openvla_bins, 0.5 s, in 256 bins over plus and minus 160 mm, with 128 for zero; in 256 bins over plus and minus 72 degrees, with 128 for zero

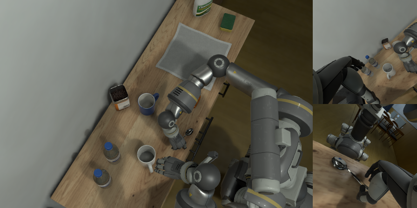R 94 174 1496, -12 26 96, 67 74 -12, 13, tips 14 21 90, 14 57 91, 5 37 62, -8 33 56, -18 33 50. L 58 213 1081, 0 38 92, 88 44 -18, 81, tips 13 10 103, 18 -89 104, 3 -90 105, -11 -90 102, -24 -88 86. Camera 1470, 0 -38 -92

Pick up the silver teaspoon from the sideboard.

127 134 136 128 128 127 40 128 128 128 128 128 128 128 128 128 128 128 128 128 128 128 128 128 128 128 128 128 255 128 128 128 128 128 128 128 128 128 128 128 128 128 128 128
